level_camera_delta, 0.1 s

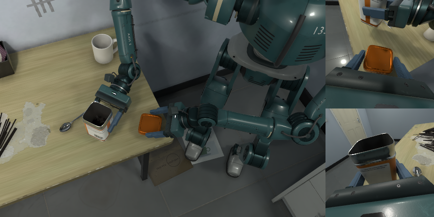R -141 951 485, -43 24 -87, -90 0 44, 73. L 32 990 511, -82 56 12, 15 0 99, 81. Camera 1054, 6 86 50, 100 -7 0

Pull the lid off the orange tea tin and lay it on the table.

R501499500500500500490 L491526499500500500490
